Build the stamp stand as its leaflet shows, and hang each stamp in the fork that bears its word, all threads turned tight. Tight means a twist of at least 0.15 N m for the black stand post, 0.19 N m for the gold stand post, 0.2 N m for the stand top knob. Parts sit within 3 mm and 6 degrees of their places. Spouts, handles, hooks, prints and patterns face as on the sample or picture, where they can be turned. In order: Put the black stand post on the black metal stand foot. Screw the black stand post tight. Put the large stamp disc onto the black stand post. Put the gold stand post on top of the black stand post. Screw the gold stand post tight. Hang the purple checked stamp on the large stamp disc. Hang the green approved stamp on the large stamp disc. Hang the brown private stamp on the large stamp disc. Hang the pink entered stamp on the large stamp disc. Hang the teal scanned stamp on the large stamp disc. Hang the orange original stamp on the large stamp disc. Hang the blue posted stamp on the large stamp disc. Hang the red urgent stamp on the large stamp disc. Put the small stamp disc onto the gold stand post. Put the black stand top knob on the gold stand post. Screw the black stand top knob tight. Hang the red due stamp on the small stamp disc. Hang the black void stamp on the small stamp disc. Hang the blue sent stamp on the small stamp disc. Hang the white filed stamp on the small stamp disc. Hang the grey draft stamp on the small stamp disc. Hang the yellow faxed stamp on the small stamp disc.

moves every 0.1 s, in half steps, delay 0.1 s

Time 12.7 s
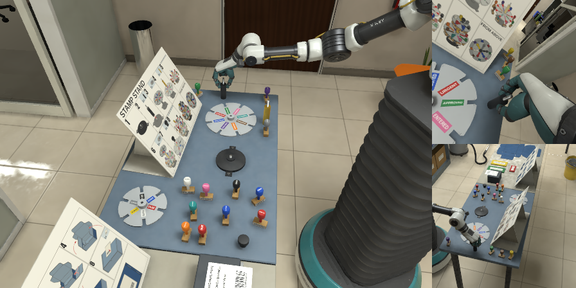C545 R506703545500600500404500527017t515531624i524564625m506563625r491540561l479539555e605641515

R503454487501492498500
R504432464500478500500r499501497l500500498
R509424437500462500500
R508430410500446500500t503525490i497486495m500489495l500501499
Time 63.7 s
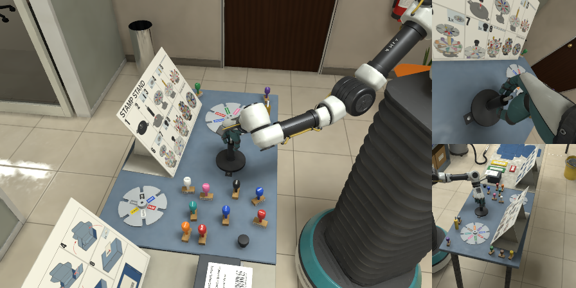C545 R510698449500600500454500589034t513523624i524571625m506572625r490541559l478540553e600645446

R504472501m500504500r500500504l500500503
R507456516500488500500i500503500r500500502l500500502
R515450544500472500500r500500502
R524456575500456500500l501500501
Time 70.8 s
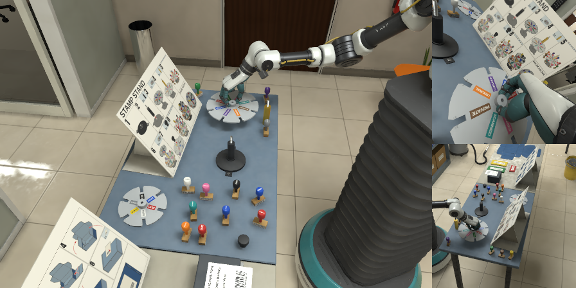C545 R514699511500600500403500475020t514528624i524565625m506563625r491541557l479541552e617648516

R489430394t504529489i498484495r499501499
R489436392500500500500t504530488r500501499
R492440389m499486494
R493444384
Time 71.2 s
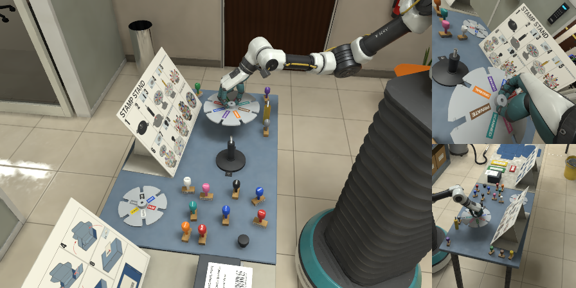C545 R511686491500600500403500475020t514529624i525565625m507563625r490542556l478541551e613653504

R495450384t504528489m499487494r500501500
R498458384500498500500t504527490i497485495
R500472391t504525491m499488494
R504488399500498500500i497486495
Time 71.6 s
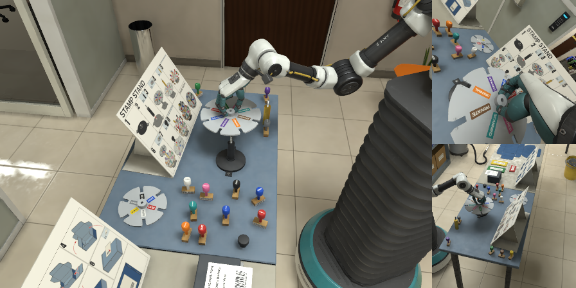C545 R510677468500600500403500475020t514529624i525565625m507563625r490543556l478541551e607656483

R504508420500498500500t504524492m499489495
R504522446
R504526470500498500500t504525491
R504520485
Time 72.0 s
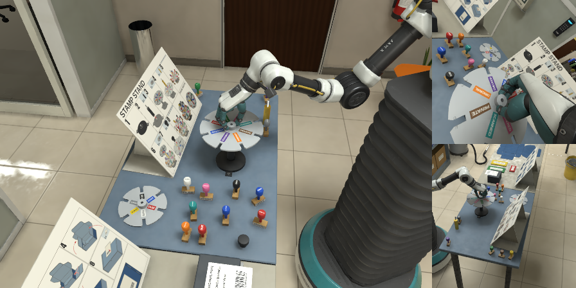C545 R510678451500600500404500474020t515529624i525565625m506562625r490543556l478541551e607656467

R504510495
R501502498499500502500t505527490i497484495m500488495
hold
Rt504528490
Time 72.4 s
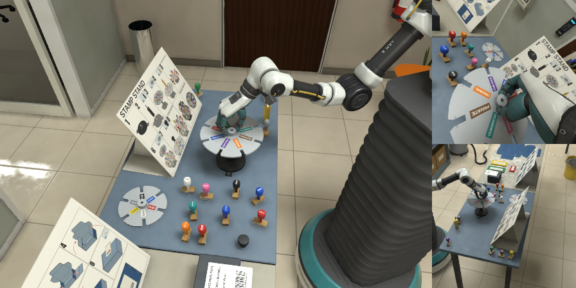C545 R510681450500600500404500473020t515529624i525565625m506562625r490543556l478541551e608656466

hold
hold
Rt504526490m500489495
Rt503525491i497485495
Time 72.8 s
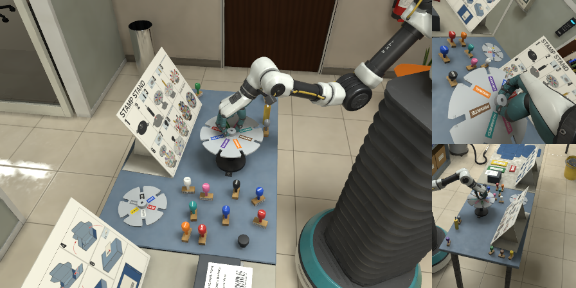C545 R510681450500600500404500473020t515529624i525565625m506562625r490543556l478541551e608656466

hold
Rt503524492m499490496
hold
hold
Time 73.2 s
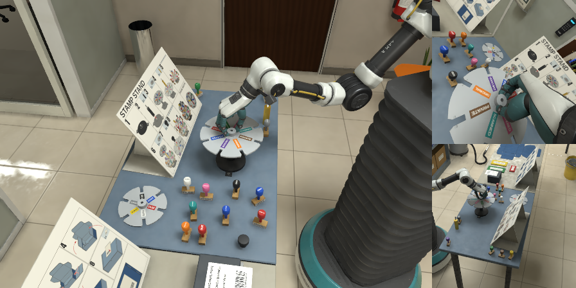C545 R510681450500600500404500473020t515529624i524565625m506562625r490543556l478541551e608656466

R504498501502504501500
R504502501500510503500
R506506500500510503500
R503506500500506503500
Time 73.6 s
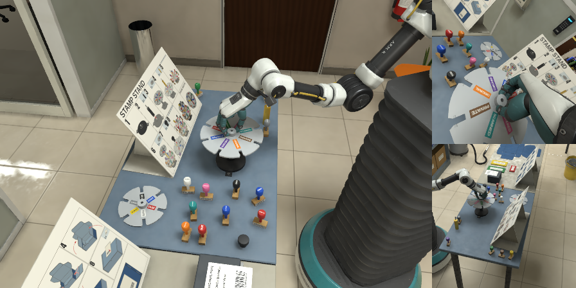C545 R510682450499600500403499477020t515529624i524565625m505562625r490543556l478541551e609657466

R503508500
R503508500
R503508500
R503510500
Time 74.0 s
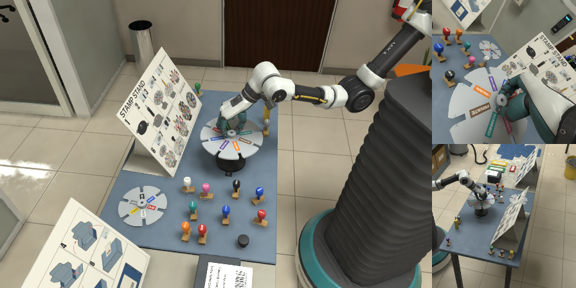C545 R510685450498600500402498478020t515529624i524565625m505562625r490543556l478541551e611658465

R503508500
R503508500
R503508500
R503508500
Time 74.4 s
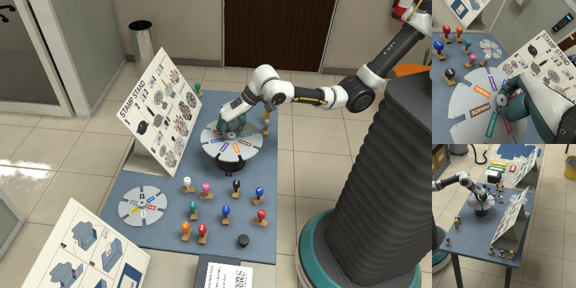C545 R510687450498600500402498478020t515529624i524566625m505562625r490543556l478541551e611658466

R503508500
R503508500
R504508498
R504508498
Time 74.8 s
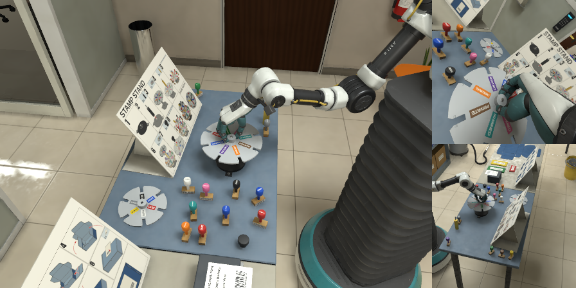C545 R510690450498600500402498478020t515529624i524566626m505562625r490543556l478541551e612658466

R503508500
R503506500
hold
R503496500
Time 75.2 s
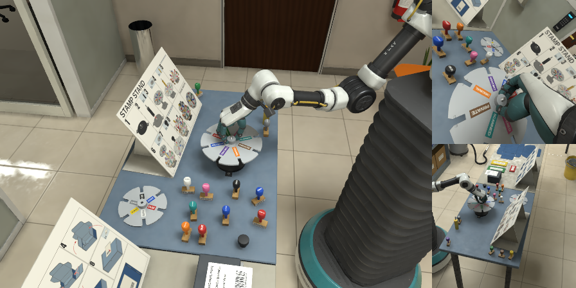C545 R510691450498600500402498478020t515529624i524566626m505562625r490543556l478541551e612658466

hold
hold
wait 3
R503494497
R503494497500498500500
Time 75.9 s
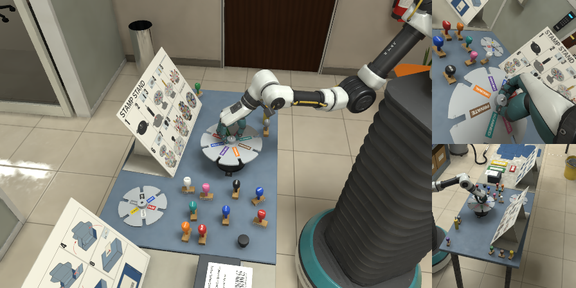C545 R510691450498600500402498478020t515529624i524566626m505562625r490543556l478541551e612658466

hold
hold
Rt501518494i498488496m500493497
Rt500506499i499496499m500498499
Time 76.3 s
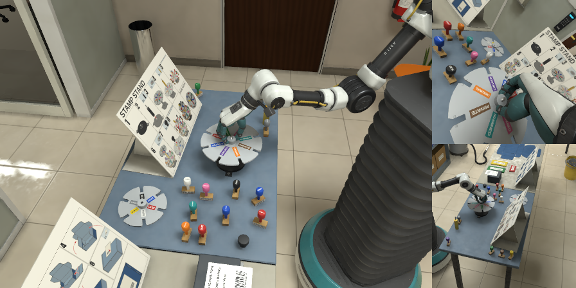C545 R510691450498600500403498478020t515529624i524566626m505562625r490543556l478541551e612658466

R501496498t500499500i500501500m500501500
Rt501497500i500503500m500503500
Rt501496500i500505500m500505500
Rt500494500i500507500m500508500r500498503l500500503
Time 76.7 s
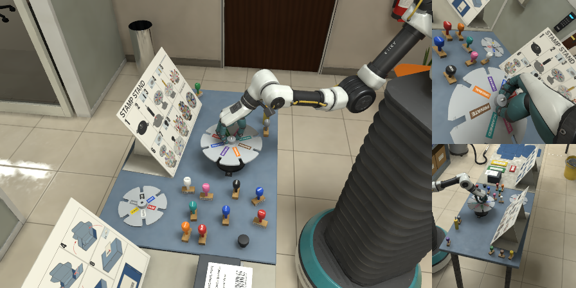C545 R510691450498600500403498478025t515526624i524568626m505565625r490543556l478541551e612658466

Rt500496500i500503500m501506500r500497504l500499503
Rr500498507l501498506
hold
Rr500500504l500500503
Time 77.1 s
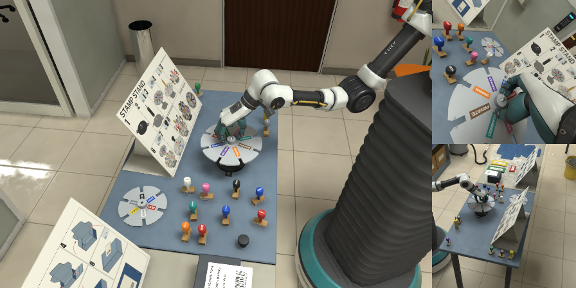C545 R510691450498600500403498478035t515522624i524572626m506572625r490540562l479540556e612658466

Rr500500502l500500502
Rr500500502
hold
Rl500500501
R503496497
R504496495
Rt500505500i499494500m500495500
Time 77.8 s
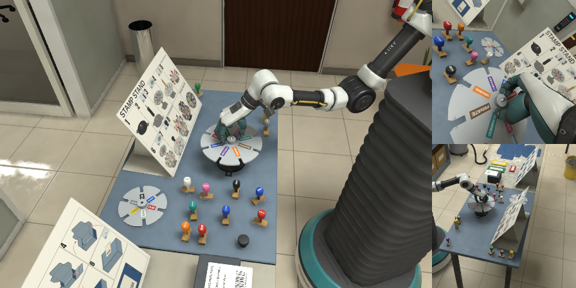C545 R510691450498600500403498478035t515522624i524572626m506572625r490540566l478539560e612658466

hold
Rt500505500i500494500m500495500
Rt500504500i500496500m500495500
Rt500501500i500498500m500499500
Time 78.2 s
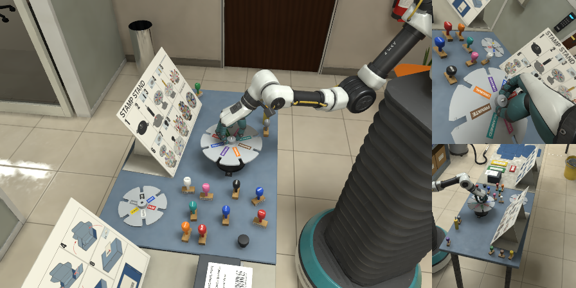C545 R510691450498600500403498478025t515526624i524567626m506566625r490540566l478539560e612658465

Rt501513497i499493498m500495498r500500499l501500499
Rt502525491i498487495m499489495r500500497l501500497
Rt503530488i498484494m499487494
Rt503527489r500500497l501500497
Rt504528489i497482494m500487495r500500497
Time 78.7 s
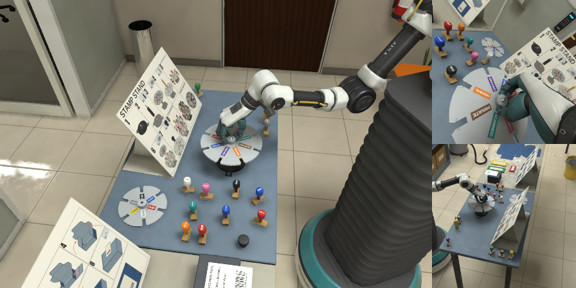C545 R510691450498600500403498478020t515530624i524566625m505564624r490540563l479539557e612658465

Rr500500497l500500498
Rt503526491i497483495m500488496r500500497l500500498
Rt503519494i499487496m500492497l500500498
Rt502514496i499491498m500495498r500501497l500501498
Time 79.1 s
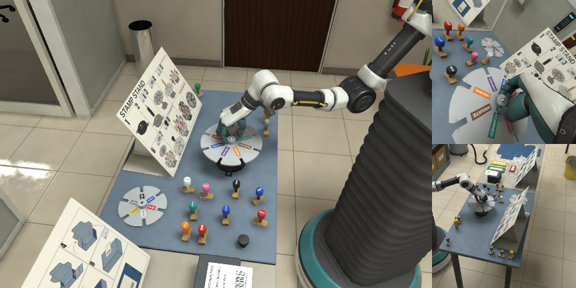C545 R510691450498600500403498478020t515529624i523565625m506563625r490540560l479540554e612658465

R504496498500504500500t502512497i499492498m501496499l500501498
R504494498500508500500t502511497m501497499
R504496498500510500500t502510498r499501499l500501499
R503496497500508500500t501508499i499494499m500497499r500501499
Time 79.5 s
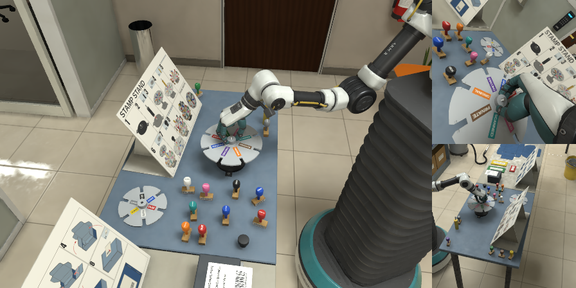C545 R510691450498600500402498480021t515528624i524565626m506564625r490541557l479541552e612658465

Rt500503500i500498500m500499500r501500500
Rt500499500i500501500m500501500r500499501l500499501
Rt500497500i500503500m500503500
Rt500495499i500505499m500505499
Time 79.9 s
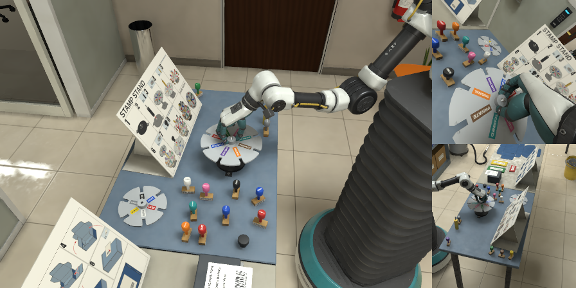C545 R510691450498600500401498484023t514527625i525566626m506565626r491541557l478541552e612658464

Rt501494499i499506499m500507499r500500502l501499503
Rt501496500i499504500m500505500r500501505l501499504
Rt500499500i499501500m500502500l500499502
Rr500500503l500500502
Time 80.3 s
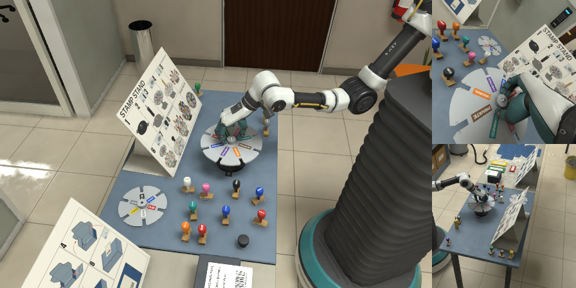C545 R510691449498600500401498484036t515521624i524573625m506572625r490540560l479539555e612658464

Ri500499500r500500502l500500502
Rr500500502
Rr500500502l500500502
hold
Rr500499501l501500502
Rr500499501
hold
Rt500504501i500495500m500496501
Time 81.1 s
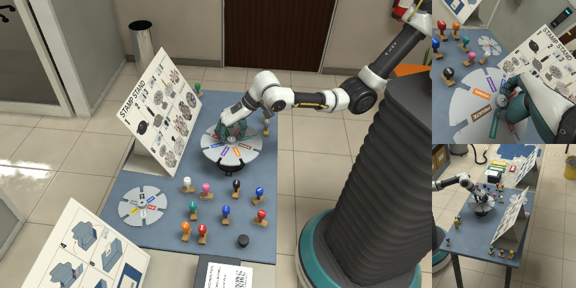C545 R510691449498600500401498484035t515522624i524572626m506572625r490540566l479539560e612658464

hold
Rt500505500i500494500m500495500
Rt500506500i500495500m500494500
Rt501509498i500496499m500496499r500500499l500500499
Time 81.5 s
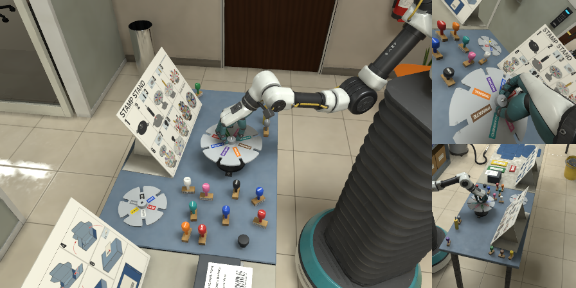C545 R510691449498600500401498484025t515526625i524567626m506567625r490540566l479539560e612658464

Rt502520493i499490496m499492496r500500498l500500498
Rt503531487i498485494m499487493r500500497l500500497
Rt503527490i498486495m499489495r500500497
Rt504529488i497483495m500488495r500500497l501501497
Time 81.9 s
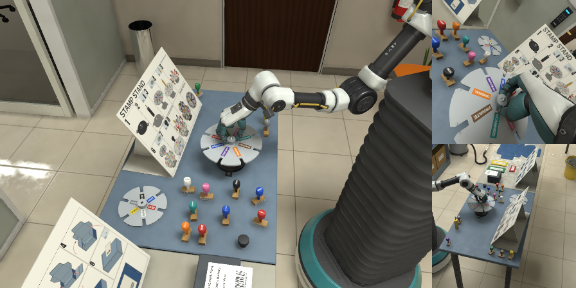C545 R510691450498600500401498484020t514530624i524566625m506564624r490540563l479539557e612658464

Rm500487495r500500497
Rt504528488m500488495r500500497l501501498
Rt504526489i498484494m500489495r500500497l500500498
Rt504524491i498485495m500490496l500500498
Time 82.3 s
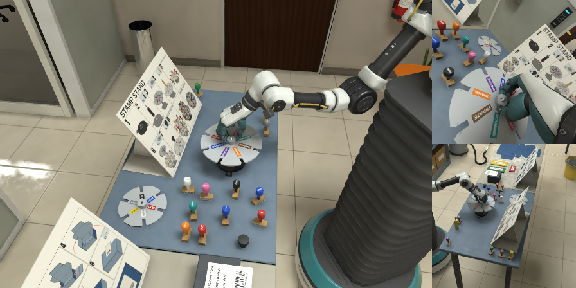C545 R510691450498600500401498484020t514530624i524566625m506565624r491540560l479540554e612658464

Rt504522492i498487495m500491496r499501498l500500498
Ri498487496
Rt503521493i498488496m499492497l500501499
R503494497r500501499l500501499
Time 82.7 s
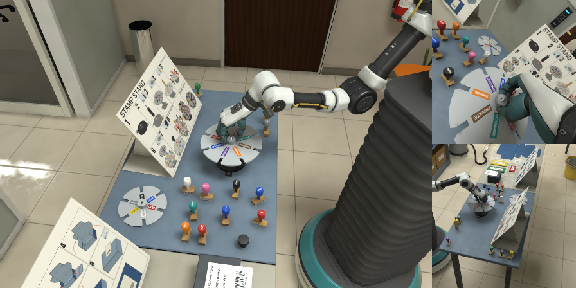C545 R510691450498600500401498484020t515530624i524566625m506564624r490540558l479540552e612658464

Rt503522492i497487496
Rt504522492r500501499l500501499
Rt504524491m500491496r500502499
Ri498485496m500490496
Rt504525491i498485495
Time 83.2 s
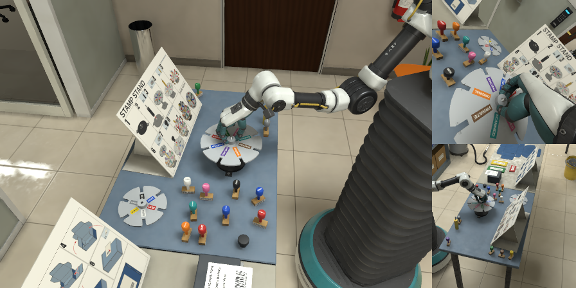C545 R510691449498600500401498484020t514530624i523566625m505564624r490542556l478542551e612658464

R501496498500504500500
R503494497500510500500t504524491
R503494497500512500500
R503494497500510500500t503518494i499489497m500493497
